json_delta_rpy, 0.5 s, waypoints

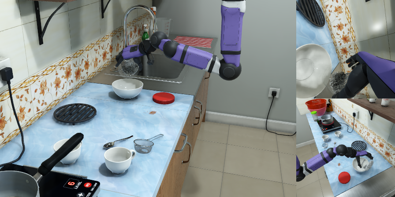R 433 -98 142, 27 -50 -82, 96 23 17, 93, tips 15 -10 121, 21 101 120, 4 95 123, -12 94 120, -28 94 103. Base. Camera -40 1348 645, 23 -89 -40, -97 -26 2

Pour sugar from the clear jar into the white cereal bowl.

{"arm": {"position": {"x": 3.1, "y": 12.3, "z": 6.6}, "rotation": {"roll": -13.4, "pitch": -0.9, "yaw": 9.0}, "grip": 0.84, "thumb": {"thumb_x": -3.0, "thumb_y": 22.0, "thumb_z": 2.0}, "index": {"index_x": -1.0, "index_y": -12.0, "index_z": 3.0}, "middle": {"middle_x": -0.3, "middle_y": -10.6, "middle_z": -0.2}, "ring": {"ring_x": 1.0, "ring_y": -5.0, "ring_z": 1.0}, "little": {"little_x": 0.0, "little_y": 0.0, "little_z": 0.1}}}
